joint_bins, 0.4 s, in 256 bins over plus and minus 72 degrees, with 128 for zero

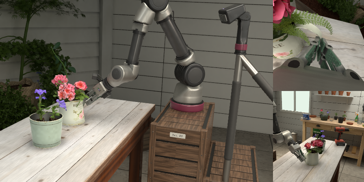R joints -37 26 143 -125 43 167, 737 152 85, 75 -13 -64, -17 -99 1, 4. Camera 44 1690 563, 27 -93 -24, -96 -28 4

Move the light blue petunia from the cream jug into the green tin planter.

135 129 125 110 124 129 0
